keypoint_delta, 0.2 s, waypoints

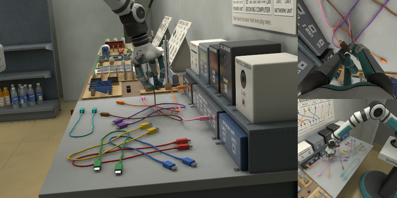R 2 281 1403, 24 97 4, -41 6 91, 30, tips 0 28 100, 12 -3 148, 12 16 147, -12 17 147, -12 -4 149. Base. Camera 379, -2 23 97, 100 7 0

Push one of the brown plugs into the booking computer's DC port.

R515507499516495513495502488t500500500i489502494m500500500r500500500l512501494 B500500500
